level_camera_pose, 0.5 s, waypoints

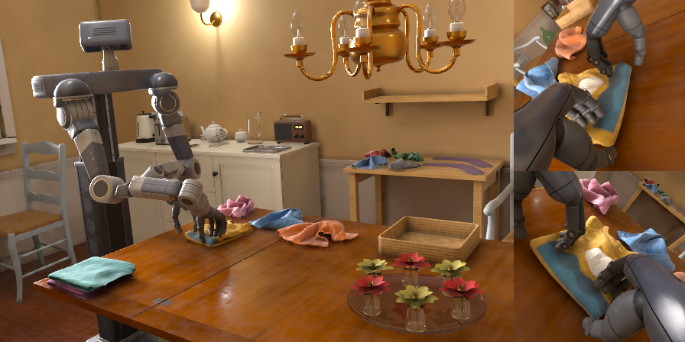R -208 560 1723, -6 99 15, 45 -10 89, 43, tips 15 18 124, 21 76 125, 4 76 125, -12 77 121, -28 79 109. L -292 560 1823, 7 99 -14, -97 10 21, 44, tips 15 -17 124, 21 -76 125, 4 -76 125, -12 -77 121, -28 -79 109. Base. Camera 1362, -1 19 98, 100 7 0
R448640681494599515545490589043t500500500i500500500m500500500r500500500l500500500 L427640706507599486403510521044t500500500i500500500m500500500r500500500l500500500 B500500500

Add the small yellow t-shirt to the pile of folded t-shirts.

R448645681495599515546489588044l500501500 L427645706507599486403510521044 B500501500
